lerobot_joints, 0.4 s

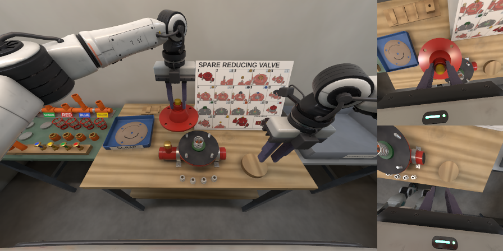R joints 107 66 -103 129 -83 87 -118, 348 -261 187, 0 0 -100, 0 -100 0, 33. L joints 98 8 -89 60 -85 96 -128, 557 44 234, 0 0 -100, 0 -100 0, 38. Torso joints 396. Base. Head 0 48. Camera 151 0 563, 67 0 -74, 0 -100 0
{"right_j1.pos": 106.9, "right_j2.pos": 66.1, "right_j3.pos": -103.4, "right_j4.pos": 129.2, "right_j5.pos": -83.5, "right_j6.pos": 87.3, "right_j7.pos": -117.9, "right_grip.pos": 26, "left_j1.pos": 97.6, "left_j2.pos": 8.4, "left_j3.pos": -88.6, "left_j4.pos": 60.4, "left_j5.pos": -85.0, "left_j6.pos": 95.9, "left_j7.pos": -127.8, "left_grip.pos": 30, "t1.pos": 395.8, "forward.pos": 0.0, "left.pos": 0.0, "turn_left.pos": 0.0, "pan.pos": 0.0, "tilt.pos": 48.0}

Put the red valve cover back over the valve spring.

{"right_j1.pos": 106.8, "right_j2.pos": 66.3, "right_j3.pos": -103.5, "right_j4.pos": 129.5, "right_j5.pos": -83.8, "right_j6.pos": 87.2, "right_j7.pos": -117.7, "right_grip.pos": 26, "left_j1.pos": 99.0, "left_j2.pos": 7.0, "left_j3.pos": -87.4, "left_j4.pos": 73.9, "left_j5.pos": -82.3, "left_j6.pos": 95.9, "left_j7.pos": -112.6, "left_grip.pos": 22, "t1.pos": 397.5, "forward.pos": 0.0, "left.pos": 0.0, "turn_left.pos": 0.0, "pan.pos": 0.0, "tilt.pos": 48.0}
